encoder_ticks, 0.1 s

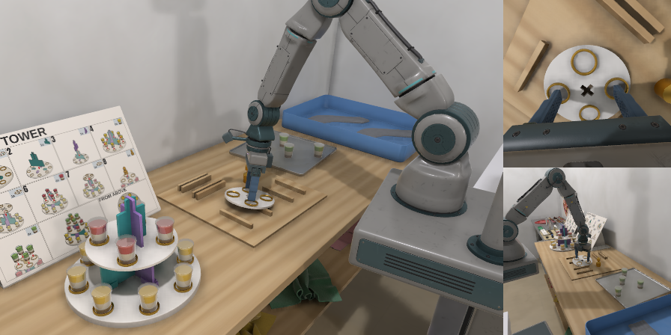R joints 8 44 3 115 19 22 -56, 517 -7 45, 3 16 -99, 54 -83 -12, 82. Torso joints 579. Camera 30 962 630, 41 -81 -43, -88 -47 6
2139,2545,2084,3357,2266,2295,1410,82,579

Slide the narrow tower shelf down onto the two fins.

2140,2558,2088,3354,2267,2283,1409,82,579
